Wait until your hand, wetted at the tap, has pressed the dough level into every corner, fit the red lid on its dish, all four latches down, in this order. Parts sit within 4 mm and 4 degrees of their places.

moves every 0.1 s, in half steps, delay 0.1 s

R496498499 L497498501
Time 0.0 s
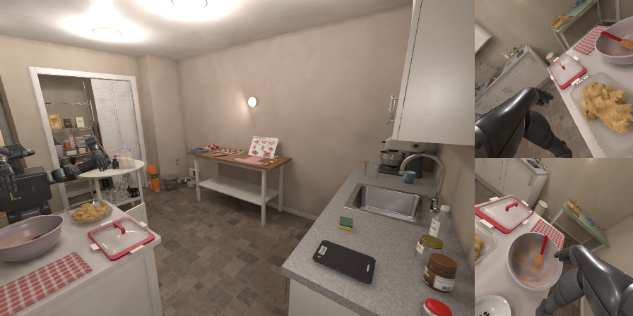C515 R183607513500600500578500438096t515488623i521606624m504606625r487607622l472604602e098590496 L236611615500600500422500562096t515512623i521394624m504394625r487393622l472396602e196613686

B500501500
B500504500
B499508500
B499512500
B498516500
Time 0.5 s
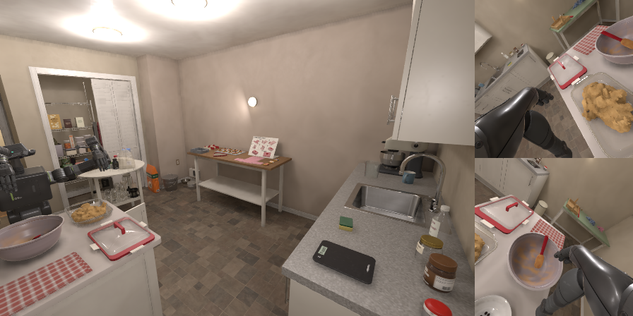C515 R184607513500600500578500438096t515488623i521606624m504606625r487607622l472604602e099590498 L237611615500600500422500563096t515512623i521394624m504394625r487393622l472396602e197613688

L497496501 B498521500
R499498502 B498525500
B498529500
B497532500
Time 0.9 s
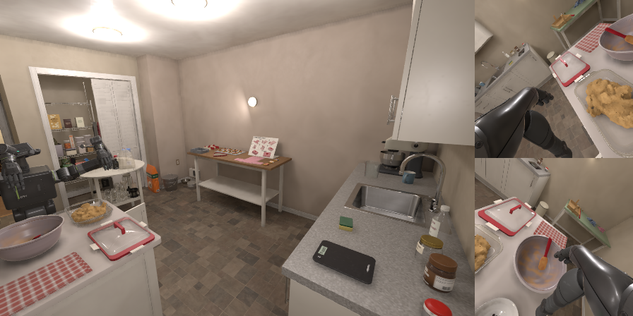C515 R188607520500600500578500438096t515488623i521606624m504606625r487607622l472604602e104590504 L241611622500600500422500563096t515512623i521394624m504394625r487393622l472396602e202613694

B497535500
B497539500
B497543500
B496546500
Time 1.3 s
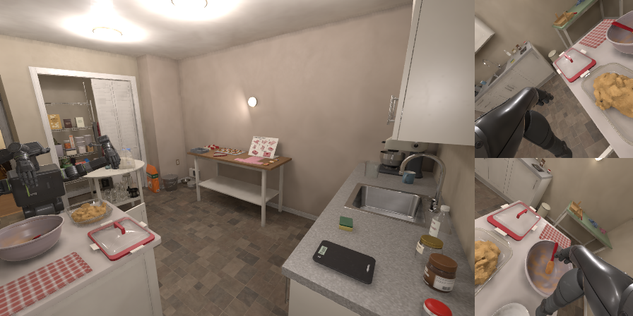C515 R196607532500600500578500438096t515488623i521606624m504606625r487607622l472604602e112590516 L249611634500600500422500562096t515512623i521394624m504394625r487393622l472396602e210613706

B496549500
B495552500
B495555500
B495558500
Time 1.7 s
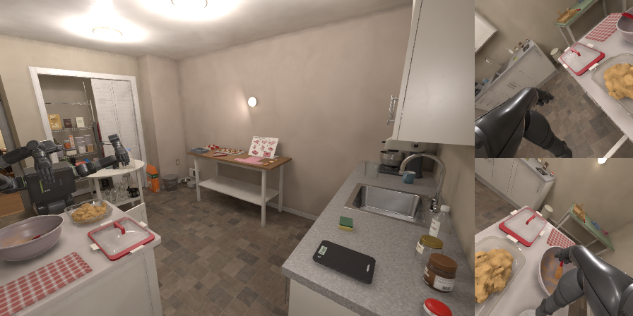C515 R208607549500600500578500438096t515488623i521606624m504606625r487607622l472604602e123590533 L260611651500600500422500563096t515512623i521394624m504394625r487393622l472396602e221613723

B495560500
B495562500
B495564500
B495567500
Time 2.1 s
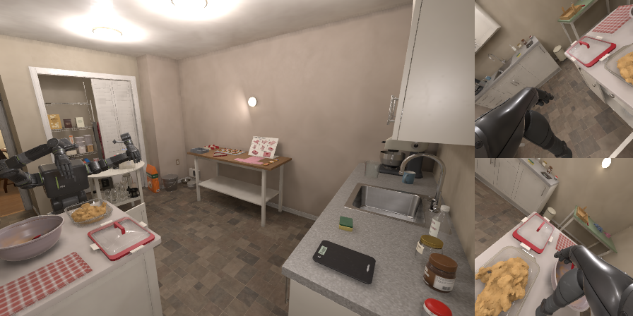C515 R221607570500600500578500438096t515488623i521606624m504606625r487607622l472604602e136590553 L274611671500600500422500562096t515512623i521394624m504394625r487393622l472396602e234613743

B494568500
B494568500
B494570500
B494570500
